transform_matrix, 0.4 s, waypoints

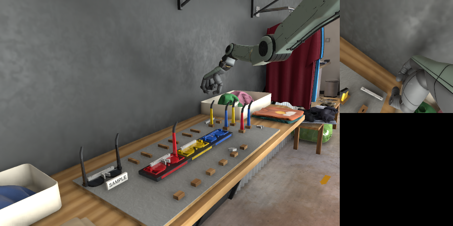R 851 -125 161, 0 0 -100, 93 37 0, 8, tips 22 37 128, 24 76 130, 7 52 89, -13 49 80. Base. Camera -265 715 436, 86 -44 -26, -47 -88 -5
matrix: -0.373 0.928 0.000 0.851 0.928 0.373 0.000 -0.125 0.000 0.000 -1.000 0.161; gripper: 0.008; thumb: 0.022 0.037 0.128; index: 0.024 0.076 0.130; middle: 0.007 0.052 0.089; ring: -0.013 0.049 0.080
base: 0.000 0.000 0.000

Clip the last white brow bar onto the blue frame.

matrix: -0.373 0.928 0.002 0.852 0.928 0.373 -0.001 -0.125 -0.002 0.001 -1.000 0.061; index: 0.024 0.076 0.131; middle: 0.007 0.053 0.089
